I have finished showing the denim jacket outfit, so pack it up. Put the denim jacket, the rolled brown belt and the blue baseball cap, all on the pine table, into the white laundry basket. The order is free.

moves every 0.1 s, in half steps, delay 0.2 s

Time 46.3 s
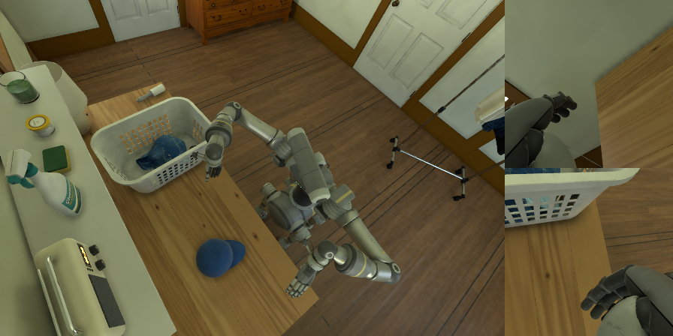C559 R487757381481581445521559578037t513515605i518564606m503563605r489564602l477566592e508723459 L587769277490599487561517577080t513531589i518390589m503389590r489389587l475396572e681750283

R568554428491524506500e484506440
R568556428491524506500e487498432
R566558428489526506500e491496423
R566556428489526506500e495496415
R568554428491526506500e499498406 L502498500
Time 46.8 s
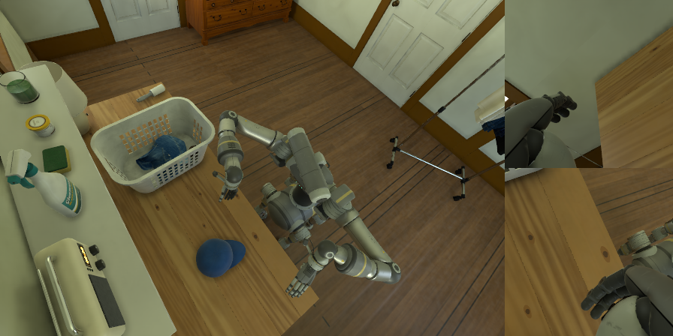C559 R505772361463574444535567566037t513515605i518564606m503563605r489564602l477566592e503725444 L587769277490599487561517577080t513531589i518390589m503389590r489389587l475396572e681750283

R566554428491526504500e507500397
R566556426491526504500
R564558429491524506500
R563562433491524506500
R558566436491524506500
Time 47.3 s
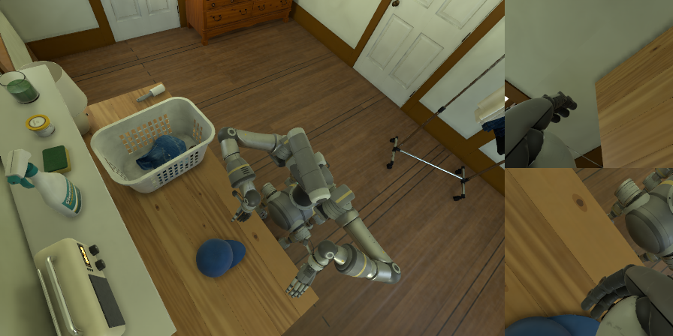C559 R523787342446567449546574549037t513515605i518564606m503563605r489564602l477566592e504725418 L587769277490599487561517577080t513531589i518390589m503389590r489389587l475396572e682749283

R551568441491524506500
R545572448493522507500e536536413
R540578453493520505500e539542420
R535582460495520505500
R527578469495518505500
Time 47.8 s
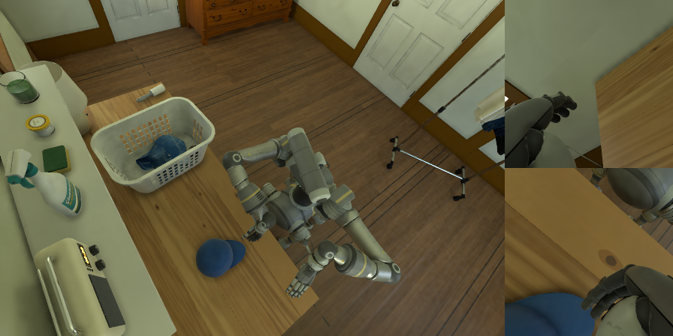C559 R537805325432560458550580533037t513515605i518564606m503563605r489564602l477566592e513733391 L587769277490599487561517577080t513531589i518390589m503389590r489389587l475396572e682749283

R514548482497510504500
hold
R500500502
hold
hold
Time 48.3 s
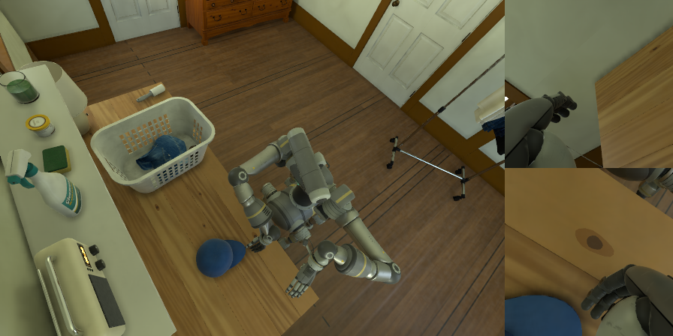C559 R543820319425556465550583524037t513515605i518564606m503563605r489564602l477566592e520743379 L587769277490599487561517577080t513531589i518390589m503389590r489389587l475396572e682749283

R500500500
R497508504
R492526511500498500500
R487540514500496500500
R485542513500494500500
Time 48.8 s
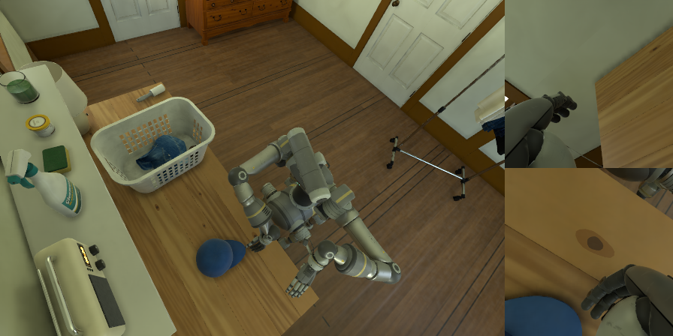C559 R543821319425556465550583524037t513515605i518564606m503563605r489564602l477566592e519743379 L587769277490599487561517577080t513531589i518390589m503389590r489389587l475396572e682749283

R480532506
R472516496
R466508489e487520514
R464506485m501504501e487526514
R463506482
